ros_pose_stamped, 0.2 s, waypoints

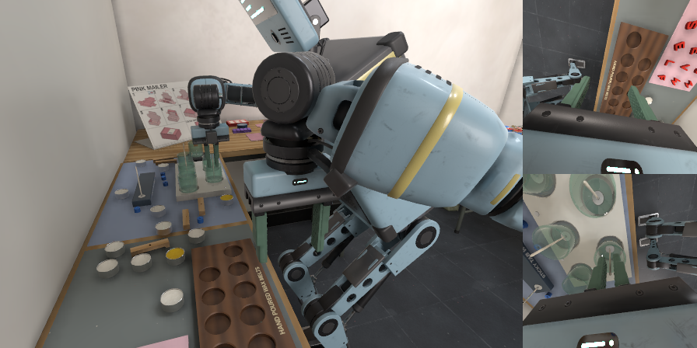R 380 -191 76, -1 0 -100, -100 0 1, 14. L 344 390 163, 0 0 -100, 100 -1 0, 70. Base. Camera 467 688 408, -25 -88 -40, -96 28 -2
right_pose: {position: {x: 0.3804, y: -0.1905, z: 0.0762}, orientation: {x: 0.709, y: -0.705, z: -0.001, w: 0.004}}
right_gripper: {position: 0.0136}
left_pose: {position: {x: 0.3437, y: 0.3896, z: 0.1633}, orientation: {x: -0.710, y: -0.705, z: 0.000, w: 0.000}}
left_gripper: {position: 0.0696}
base: {forward: 0.0000, left: 0.0000, turn_left: 0.000}

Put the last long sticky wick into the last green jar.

right_pose: {position: {x: 0.3804, y: -0.1905, z: 0.0877}, orientation: {x: 0.709, y: -0.705, z: -0.002, w: 0.005}}
